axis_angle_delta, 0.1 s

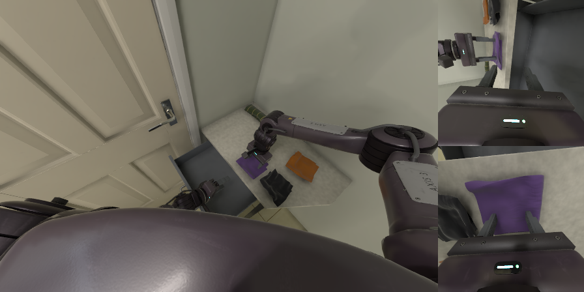R 484 -118 815, 0 0 -100, 71 71 0, 62. L 344 21 825, 64 -64 -42, -30 30 -91, 60. Base. Head 9 57. Camera 123 11 1487, 53 8 -84, 15 -99 0

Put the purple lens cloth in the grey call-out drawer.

right position: -0.4 0.4 -0.2; rotation: -0.19 0.80 -0.57 0.1
left position: 0.0 0.0 0.0
